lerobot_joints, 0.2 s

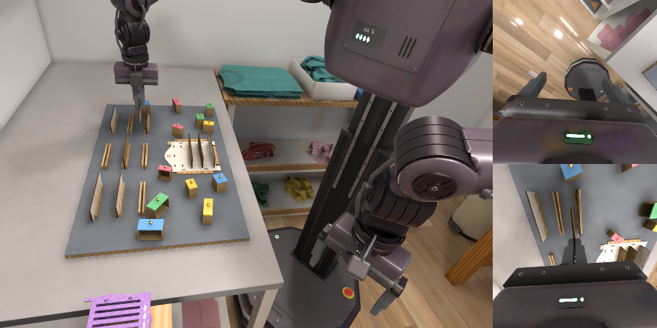R joints 79 91 -100 92 -69 -1 35, 353 -542 110, 0 0 -100, -82 57 0, 2. L joints 82 46 -103 110 -75 -11 153, 407 176 111, 0 0 -100, 0 -100 0, 110. Torso joints 805. Base. Camera 771 192 564, -63 -47 -62, -67 73 14
{"right_j1.pos": 78.9, "right_j2.pos": 91.1, "right_j3.pos": -100.2, "right_j4.pos": 92.1, "right_j5.pos": -68.6, "right_j6.pos": -0.8, "right_j7.pos": 35.4, "right_grip.pos": 2, "left_j1.pos": 82.3, "left_j2.pos": 46.2, "left_j3.pos": -102.6, "left_j4.pos": 110.5, "left_j5.pos": -74.6, "left_j6.pos": -11.3, "left_j7.pos": 153.4, "left_grip.pos": 100, "t1.pos": 805.1, "forward.pos": 0.0, "left.pos": 0.0, "turn_left.pos": 0.0}

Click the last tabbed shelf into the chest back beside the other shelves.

{"right_j1.pos": 77.3, "right_j2.pos": 91.6, "right_j3.pos": -99.1, "right_j4.pos": 103.9, "right_j5.pos": -68.5, "right_j6.pos": -4.8, "right_j7.pos": 46.0, "right_grip.pos": 0, "left_j1.pos": 82.3, "left_j2.pos": 46.2, "left_j3.pos": -102.6, "left_j4.pos": 110.5, "left_j5.pos": -74.6, "left_j6.pos": -11.3, "left_j7.pos": 153.4, "left_grip.pos": 100, "t1.pos": 805.2, "forward.pos": 0.0, "left.pos": 0.1, "turn_left.pos": 0.0}
